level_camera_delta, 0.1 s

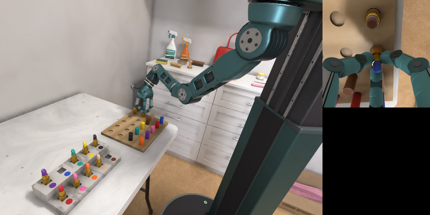R -41 494 900, 0 100 0, 86 0 51, 12, tips 0 -14 153, 14 8 153, -11 6 153. Base. Camera 551, 6 46 89, 99 -12 0

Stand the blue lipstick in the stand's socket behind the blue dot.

R499495499500500500488t500512493i484491490m516491490 B500500500
